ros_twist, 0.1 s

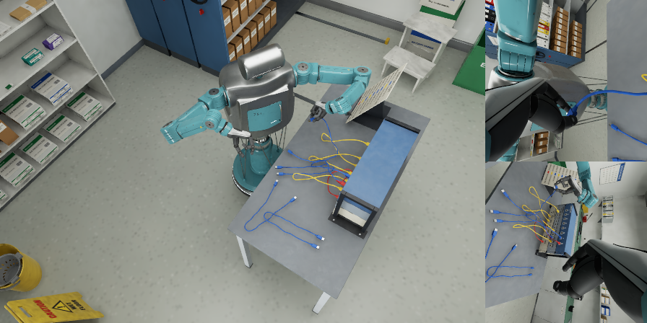R 473 -200 1242, 65 0 -76, 1 100 0, 14, tips 16 26 124, 15 68 125, 6 43 74. L 287 218 1079, 2 -49 -87, 100 2 1, 3, tips 17 -34 124, 16 -58 126, 7 -45 62. Base. Camera 1287 -369 2526, -52 9 -85, 31 95 -9

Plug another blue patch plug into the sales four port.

right_twist: {linear: {x: 0.000, y: 0.000, z: 0.000}, angular: {x: 0.00, y: 0.00, z: 0.00}}
right_gripper: {position: 0.014}
right_thumb: {thumb_x: 0.000, thumb_y: 0.000, thumb_z: 0.000}
right_index: {index_x: 0.000, index_y: 0.000, index_z: 0.000}
right_middle: {middle_x: 0.000, middle_y: 0.000, middle_z: 0.000}
left_twist: {linear: {x: 0.020, y: 0.030, z: 0.007}, angular: {x: -0.03, y: -0.03, z: 0.71}}
left_gripper: {position: 0.000}
left_thumb: {thumb_x: 0.000, thumb_y: 0.000, thumb_z: 0.000}
left_index: {index_x: 0.000, index_y: 0.000, index_z: 0.000}
left_middle: {middle_x: 0.000, middle_y: 0.000, middle_z: 0.000}
cmd_vel: {linear: {x: 0.000, y: 0.000}, angular: {z: 0.00}}
